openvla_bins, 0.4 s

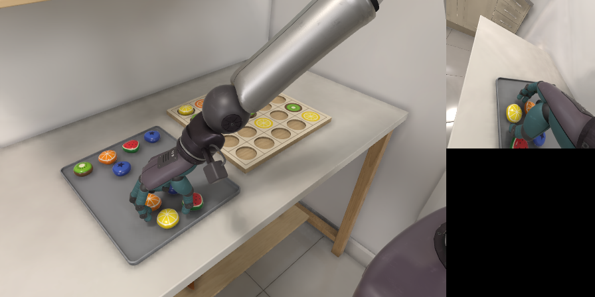R -108 117 602, -1 78 63, -99 7 -10, 56, tips 14 11 124, 24 82 125, 6 82 125, -10 40 66, -21 39 59. Camera 1256, 0 -78 -62

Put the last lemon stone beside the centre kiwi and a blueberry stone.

128 135 133 128 128 128 149 128 128 128 128 128 128 128 128 128 128 128 128 128 128 128
